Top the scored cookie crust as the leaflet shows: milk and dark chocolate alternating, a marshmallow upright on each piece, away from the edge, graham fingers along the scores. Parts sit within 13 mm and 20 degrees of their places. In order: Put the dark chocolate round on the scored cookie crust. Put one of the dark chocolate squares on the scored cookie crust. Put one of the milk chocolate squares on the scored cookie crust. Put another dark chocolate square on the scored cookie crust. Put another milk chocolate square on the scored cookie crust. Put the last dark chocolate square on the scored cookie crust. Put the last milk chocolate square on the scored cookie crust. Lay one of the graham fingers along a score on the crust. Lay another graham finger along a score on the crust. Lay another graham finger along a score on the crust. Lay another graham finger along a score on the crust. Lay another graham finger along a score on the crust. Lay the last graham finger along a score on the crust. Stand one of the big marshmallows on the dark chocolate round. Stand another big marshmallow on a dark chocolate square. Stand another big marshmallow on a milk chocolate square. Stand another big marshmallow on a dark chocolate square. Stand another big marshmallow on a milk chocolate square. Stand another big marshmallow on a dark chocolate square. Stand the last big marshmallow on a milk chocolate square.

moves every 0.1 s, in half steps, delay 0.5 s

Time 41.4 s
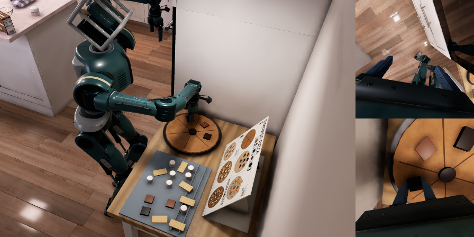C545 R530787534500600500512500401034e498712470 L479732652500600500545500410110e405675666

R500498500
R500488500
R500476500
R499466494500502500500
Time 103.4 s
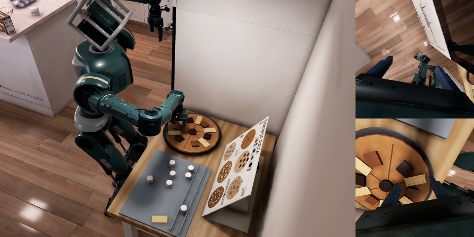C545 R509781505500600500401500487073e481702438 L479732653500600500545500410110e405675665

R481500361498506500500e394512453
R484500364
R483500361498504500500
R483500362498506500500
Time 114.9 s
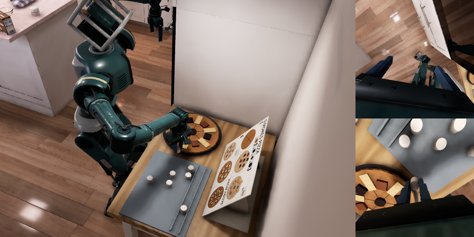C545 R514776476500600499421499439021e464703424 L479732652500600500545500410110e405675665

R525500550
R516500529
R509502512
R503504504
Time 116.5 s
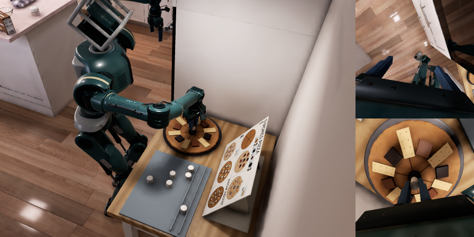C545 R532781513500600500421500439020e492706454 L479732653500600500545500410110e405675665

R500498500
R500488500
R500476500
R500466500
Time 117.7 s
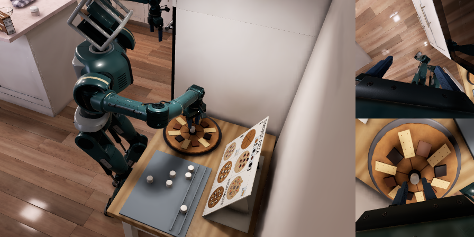C545 R532776512500600500421500439036e490703452 L479732653500600500545500410110e405675665

R490502365498516500500
R490506367498516500500
R490510377500516500500
R491514398500514500500e454506465
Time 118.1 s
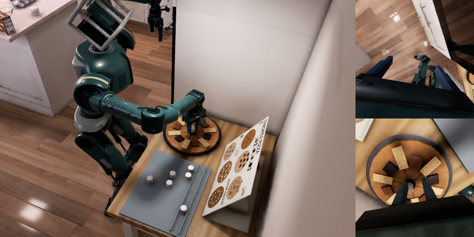C545 R531776500500600500418500443036e485702444 L479732653500600500545500410110e405675665

R494514422498510500500
R498512449498506500500
R498514470500504500500
R499512488500502500500
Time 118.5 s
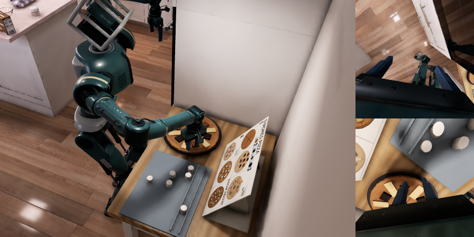C545 R529777469500600500411500455036e468704426 L479732653500600500545500410110e405675665

R499508496
hold
hold
hold
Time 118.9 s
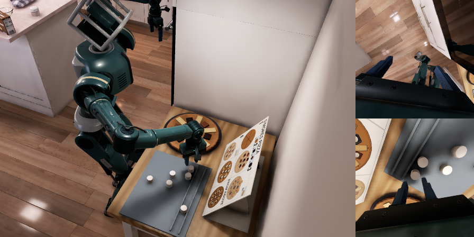C545 R528780454500600500408500461036e463705422 L479732653500600500544500410110e405675665

R502514502
R502528502500500500497
R500534502
R500528502500500500497
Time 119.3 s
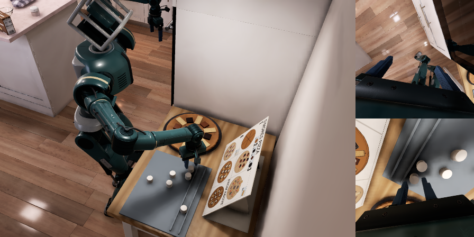C545 R528781453500600500408500461036e463706422 L479732653500600500545500410110e405675665

R500520500
R500510500500500500497
R500504500
R498504500500500500497
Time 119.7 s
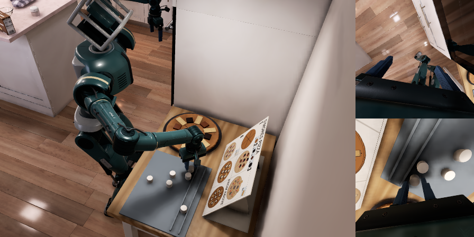C545 R528786454500600500408500462033e464707423 L479732653500600500544500410110e405675665

hold
R500500500
R500490500500500500497
R500478500
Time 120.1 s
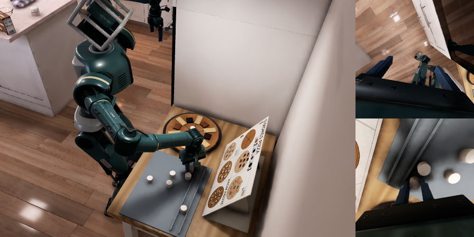C545 R528788454500600500408500462028e465708423 L479732653500600500545500410110e405675665

R503464505
R507458513
R515462532500500500497
R524468554500500500496
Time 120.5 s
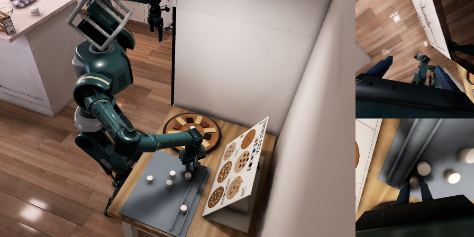C545 R528788454500600500408500461024e464708423 L479732653500600500545500410110e405675665

R535474580500500500508e556482543
R543478599e570484559
R550484612500500500508e574486572
R553488618500500500500e575496582
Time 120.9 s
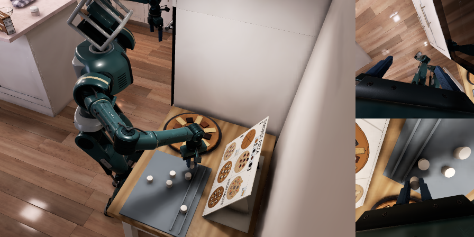C545 R530780457500600500408500462023e465706424 L479732652500600500544500410110e405675665

R553494616e570504588
R547500607e559508586
R539500590
R529500568
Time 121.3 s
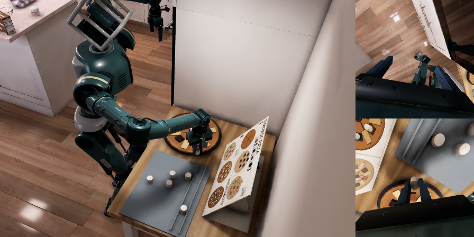C545 R537776473500600500408500462022e474703431 L479732653500600500545500410110e405675665

R517500543
R511502524
R506502509
R502504502
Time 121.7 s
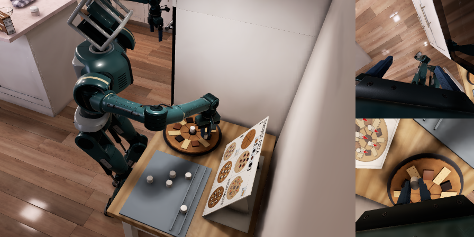C545 R547774497499600500408499462021e489703450 L479732653500600500545500410110e405675665

R500504500
hold
hold
hold
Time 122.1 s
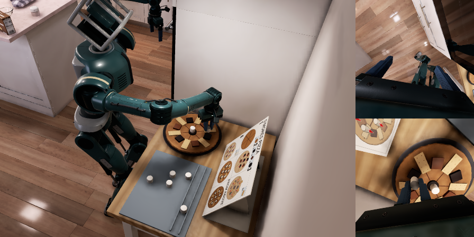C545 R551775506500600500408500462021e494704459 L479732653500600500545500410110e405675665

R500516498
R500532498
R500540500
R502532502
R500522500
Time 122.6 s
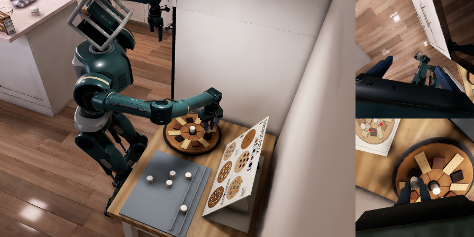C545 R551775506500600500408500462021e494705459 L479732653500600500545500410110e405675665

R500512500500500500515
R500506500
hold
hold
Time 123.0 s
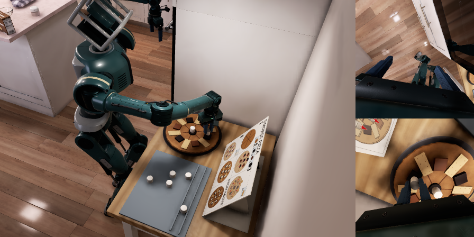C545 R551781505500600500408500462021e495708460 L479732652500600500545500410110e405675665

R500498500
R500488500
R500476500
R500464500
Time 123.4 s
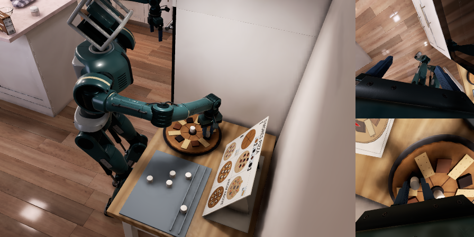C545 R551784505500600500408500462035e495709460 L479732653500600500545500410110e405675665

R500460498500500500503
R499474494
R496490489
R486500470
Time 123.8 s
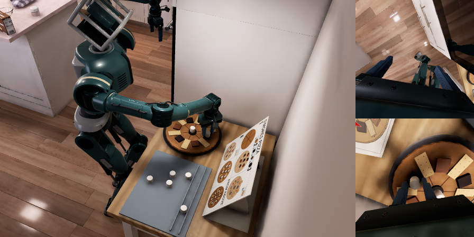C545 R551782505500600500408500462036e495709460 L479732653500600500544500410110e405675665

R477500448
R467500423
R459500404e451490420
R455500391e437488413
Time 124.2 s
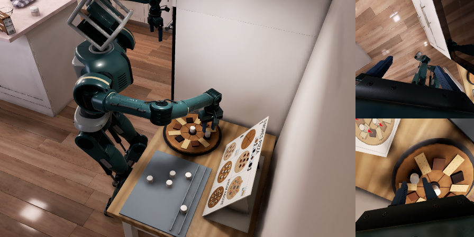C545 R551776505500600500408500461039e494706459 L479732653500600500545500410110e405675665

R452500388e432490418
R451500384
R451502384
R452506389
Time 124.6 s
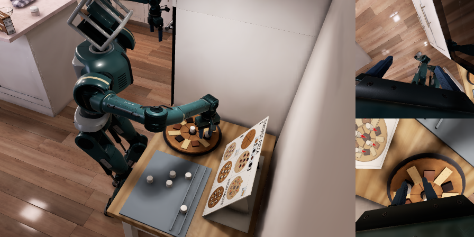C545 R545776492500600500408500461039e489705450 L479732653500600500545500410110e405675665

R454510397
R464514416
R472514436
R483514459
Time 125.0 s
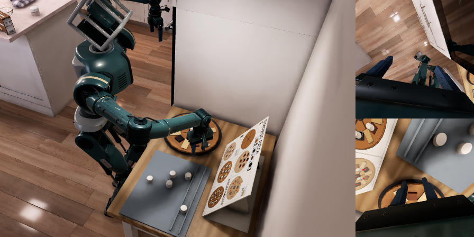C545 R534776465500600500408500461039e471703428 L479732653500600500544500410110e405675665

R491512475
R496510489
R497508496
hold
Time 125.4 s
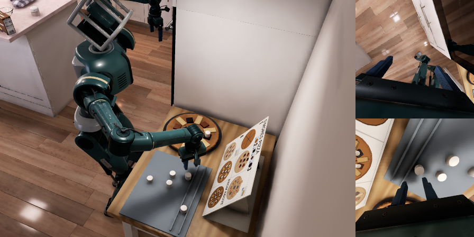C545 R526779447500600500408500461039e458706420 L479732652500600500545500410110e405675665

hold
hold
R500514502
R501528504502500500497
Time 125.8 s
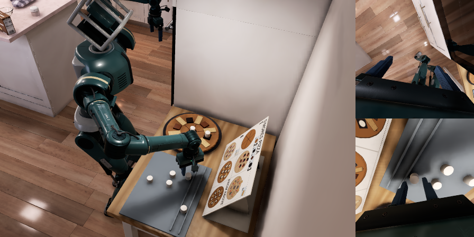C545 R525781443500600500408500461039e457707419 L479732653500600500545500410110e405675665

R501534504
R500528502500500498497e509502504
R500518500
R502510500500500500497
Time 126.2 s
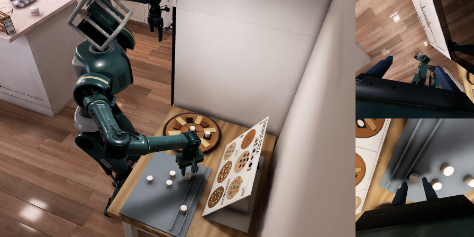C545 R525782443500600500408500461039e457707419 L479732653500600500545500410110e405675665

hold
R500502500500500500497
hold
R500500500500500500497
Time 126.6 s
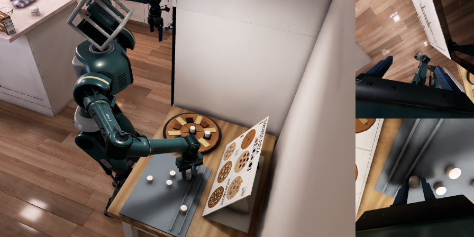C545 R525788444500600500408500462033e458708419 L479732653500600500545500410110e405675665

hold
R500498500
R500488500500500500497
R500474500
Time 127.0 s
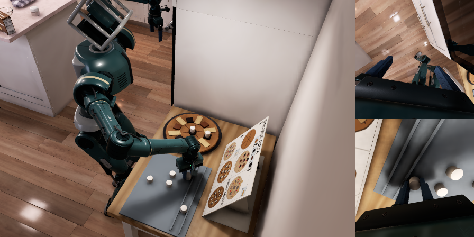C545 R525789444500600500408500461027e458708420 L479732653500600500545500410110e405674666

R501464506
R505460513
R511460534500496500497
R518464557500494500496
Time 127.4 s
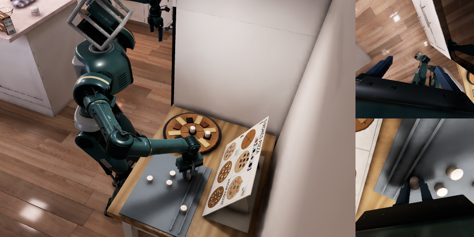C545 R525788444500600500408500461024e458708420 L479732652500600500544500410110e405674666

R526470584500492500508
R531476606500490500500e562484542
R536482621500488500508e573480556
R537486625502488500500
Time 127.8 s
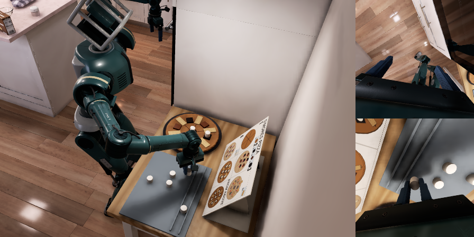C545 R526780447500600500408500461022e458706420 L479732652500600500544500410110e405674665

R537492629502488500500
R537498629500488500500
R539500629500488500500
R539500627502490498500
